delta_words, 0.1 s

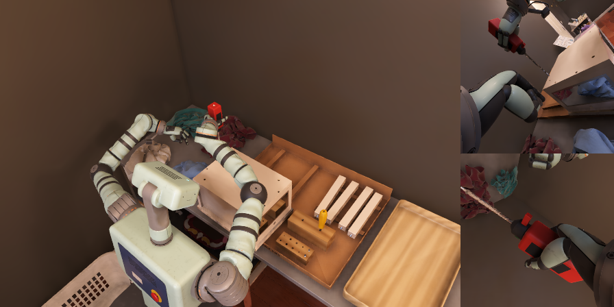R -119 918 1187, 69 27 68, -70 -1 72, 13, tips 11 20 106, 19 50 100, 4 40 97. L -298 1072 1210, 47 88 -5, -88 47 9, 0, tips 18 -37 67, 15 -40 104, 5 -37 62. Base. Camera 1373, -6 69 72, 100 9 0

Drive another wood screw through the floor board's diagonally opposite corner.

R left 4 down 20 away 6 tipaway 0 close 13t502522496i497479489m500487490 L right 0 tipaway 0t500500500i500501501m499500500 B500500500
